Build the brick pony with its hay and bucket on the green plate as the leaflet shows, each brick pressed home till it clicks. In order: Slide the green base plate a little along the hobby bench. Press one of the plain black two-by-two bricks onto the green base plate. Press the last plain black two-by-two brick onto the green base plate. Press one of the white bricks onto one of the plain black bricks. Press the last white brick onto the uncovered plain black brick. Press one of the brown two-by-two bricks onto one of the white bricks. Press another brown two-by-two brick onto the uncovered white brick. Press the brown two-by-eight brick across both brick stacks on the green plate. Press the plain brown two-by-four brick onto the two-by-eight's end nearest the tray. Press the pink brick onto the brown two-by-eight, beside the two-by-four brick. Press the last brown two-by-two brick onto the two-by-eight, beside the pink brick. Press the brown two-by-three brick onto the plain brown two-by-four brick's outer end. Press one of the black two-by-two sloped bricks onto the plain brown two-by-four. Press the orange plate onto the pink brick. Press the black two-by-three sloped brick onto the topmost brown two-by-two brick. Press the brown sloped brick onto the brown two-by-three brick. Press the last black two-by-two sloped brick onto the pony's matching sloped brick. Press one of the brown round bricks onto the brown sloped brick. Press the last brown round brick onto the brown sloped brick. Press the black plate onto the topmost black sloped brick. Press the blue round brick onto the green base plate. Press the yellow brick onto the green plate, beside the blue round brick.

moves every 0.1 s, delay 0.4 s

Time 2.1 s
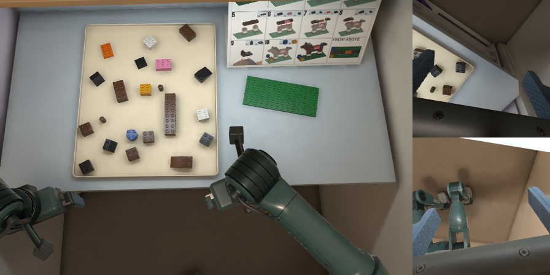C574 R518679273500600500592500539110e570641222 L421693263500600499408500461110e380649201

hold
R496500497
R489500492
R478500484
R468500476
R461499471
R460499470
R459500470e482486502
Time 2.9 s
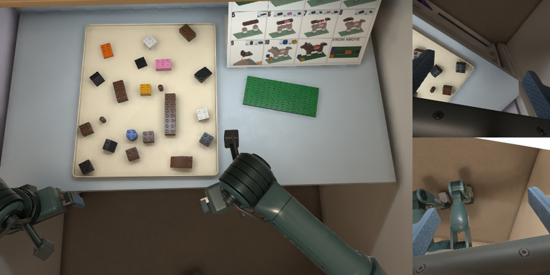C574 R515679271500600500592500539110e569640221 L421693263500600499408500461110e380649201

R458500470e481490507
R460500471e481493512
R463500472e481496514
R471500478e485499514
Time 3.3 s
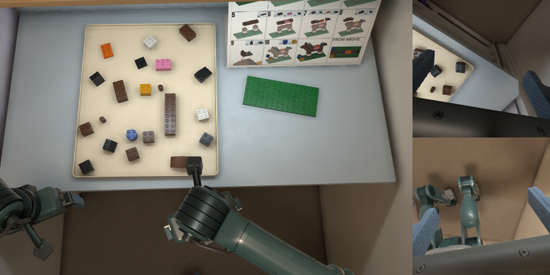C574 R496679257501600501592499539110e561632220 L421693263500600499408500461110e380649201

R480500485e489502513
R490500493e495503509
R496500497
hold
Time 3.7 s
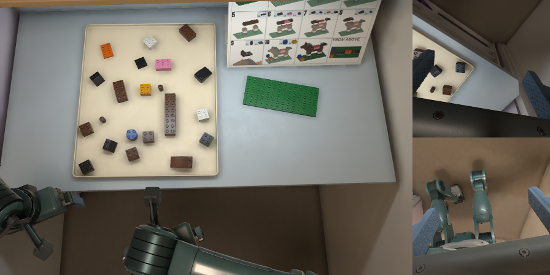C574 R481679245501600501592499539110e553630225 L421693263500600499408500461110e380649201

hold
hold
R500497501e501498501 L500497500e500497500
R500490501e501491501 L500490500e500490500
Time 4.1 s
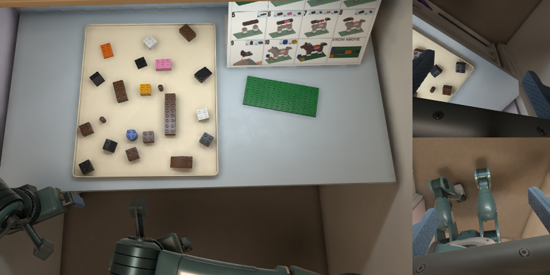C574 R478679243501600501592499539110e551630228 L421693263500600499408500461110e380649201

R500482500e500483500 L500482500e500483500
R500477499e500479499 L500477500e501479500
R500475500e500478499 L500475500e501478500
R500477500e500479500 L500477500e501478500
R500482500e501480500 L500482500e499480500
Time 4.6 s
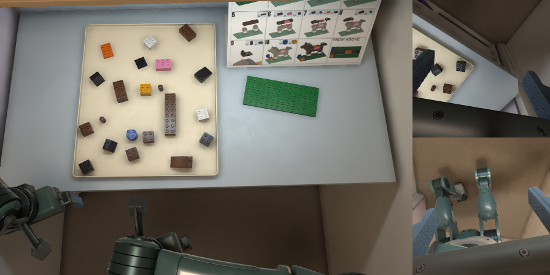C574 R478676243500600500592499539110e551629228 L421690263500600499408500461110e380647201

R500489500e501484501 L500489500e498485500
Re501492501 L500497500
hold
hold
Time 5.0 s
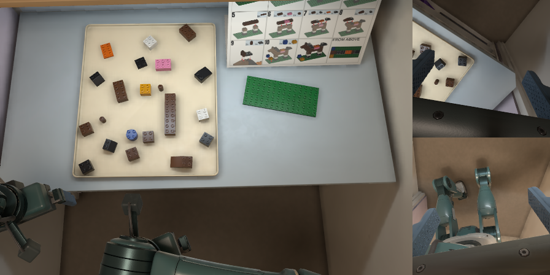C574 R478666243501600500592499539110e551619228 L421680263500600499408499461110e381638201

hold
hold
R500500500 B501499498
B505497490
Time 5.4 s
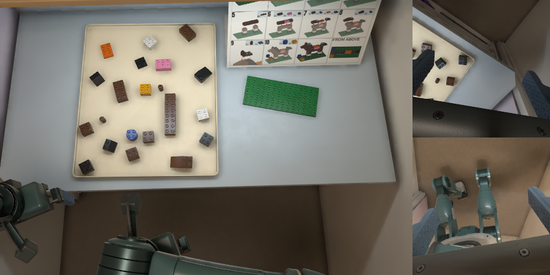C574 R478664243501600500592499539110e552615228 L421679263500600499408500461110e380634201

B511494479
B517490468
B522487459
B527483450
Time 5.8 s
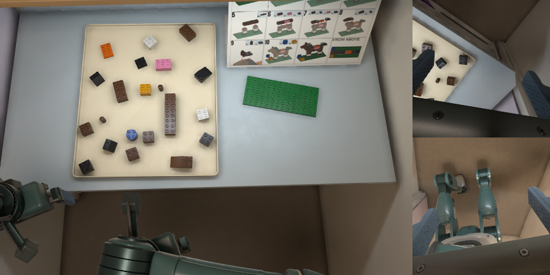C574 R479664244501600501592499538110e553615228 L422678264500600499408500462110e381634203

B531480441
B534478434
B537476428
B539474424
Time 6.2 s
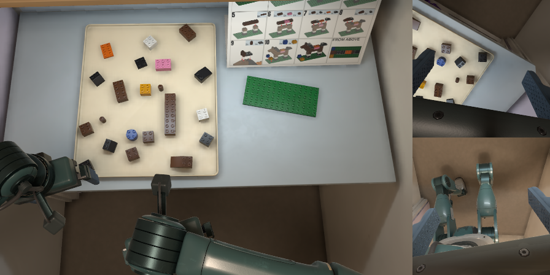C574 R492664252501600501596499527110e562615228 L437678280500600499404500473110e389634224

B540474422
B540473421
B540473421
B539474423
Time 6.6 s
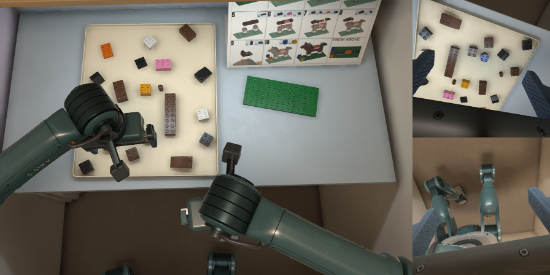C574 R512664263501600500600499509110e575615226 L464678300500600499400500491110e403634249

B538475427
B536477430
B532479437
B528482444
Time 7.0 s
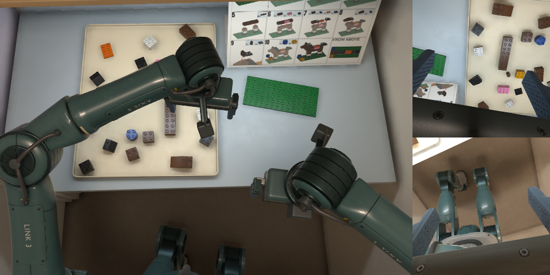C574 R546664271501600500598500482110e598615218 L509679319499600499402499518110e440634290

B524485454
B520488463
B515491473
B509495483
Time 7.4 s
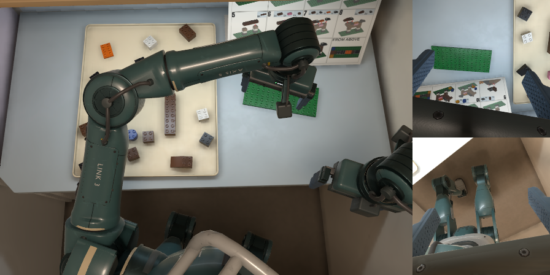C574 R570664271500600500593500463110e612615208 L544679325499600499407499536110e471634310

hold
hold
hold
hold
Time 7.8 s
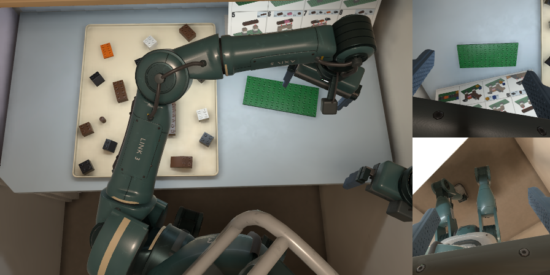C574 R582664269500600500590500455110e617615204 L560679326499600499410499544110e486634317

hold
hold
hold
L500503502500497500500
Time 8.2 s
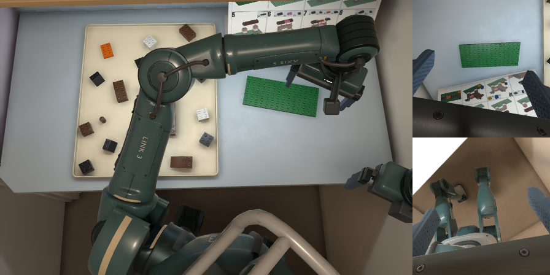C574 R581664269501600500590499455110e617615204 L560678326499600500410500544110e486634317

L500508504500493500500
L500514507500488500500
L501518509500484500500
L501521510500483500500
L501523511500482500500
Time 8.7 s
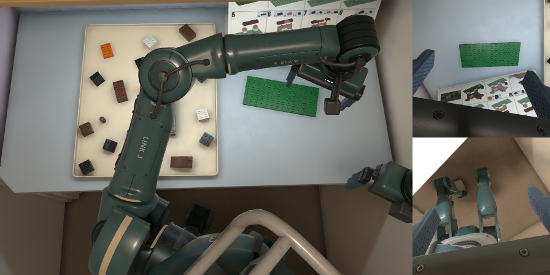C574 R581664269501600500590499455110e617615204 L560679326499600500409500542110e486635317

L501523511500482499500
L500523512500482499500
L500524512500482500500
L500523512500481500500
